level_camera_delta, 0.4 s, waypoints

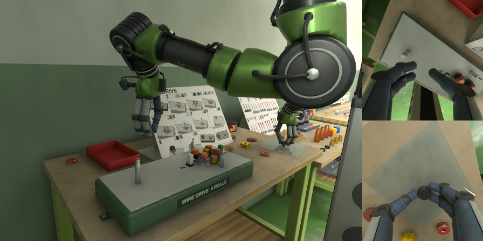R 472 326 969, 1 100 0, 31 0 -95, 17, tips 0 -16 145, 12 19 146, -12 17 147. L -77 167 573, 0 100 0, 37 0 93, 22, tips 0 20 146, 12 -19 146, -12 -20 147. Base. Camera 360, 1 24 97, 100 -3 0

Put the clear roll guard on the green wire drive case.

R452458511500465500484t500513495i500490497m500488496 L500500500500500500499t500500500i500500500m500500500
